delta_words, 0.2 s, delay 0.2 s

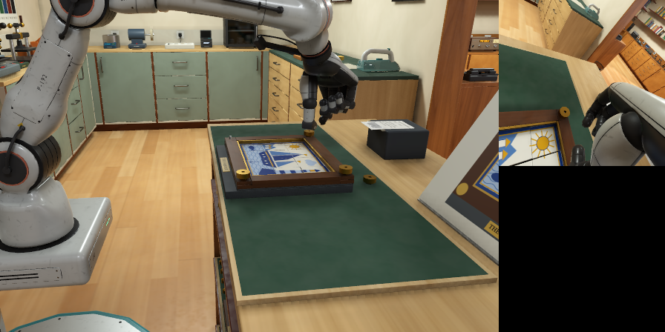R 169 261 947, 2 100 0, 55 -1 84, 21, tips 24 37 155, 24 97 157, 9 62 105, -14 58 94, -31 56 84. Base. Camera 346, 0 36 93, 100 -1 0

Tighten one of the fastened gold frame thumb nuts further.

R right 16 near 119 ccw 12 tipleft 1 close 1t500500500i500500499m500500500l500500500 B500500500
